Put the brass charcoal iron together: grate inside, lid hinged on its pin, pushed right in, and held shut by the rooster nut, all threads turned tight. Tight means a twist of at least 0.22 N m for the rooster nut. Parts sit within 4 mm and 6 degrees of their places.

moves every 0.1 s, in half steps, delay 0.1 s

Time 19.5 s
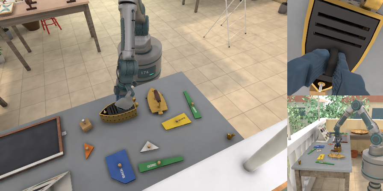C548 R460678389473596489537500407011e484548461

R502506504
R501506502
R501506502
R501506502
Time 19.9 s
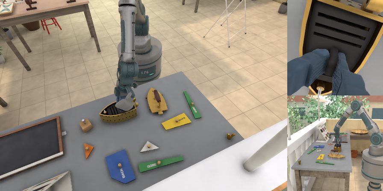C548 R460681389473596489537500407011e484549460

R502506504
R502508504
R502508504
R501508502
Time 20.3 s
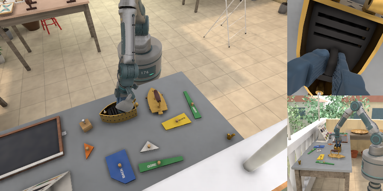C548 R460683389473596489537500407011e484550458

R501506502
R501506502
R501506502
R502506504
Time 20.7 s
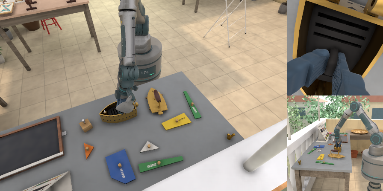C548 R460686389473596489537500407011e484552457

R502506504
R502504504
R501504502
R501502502
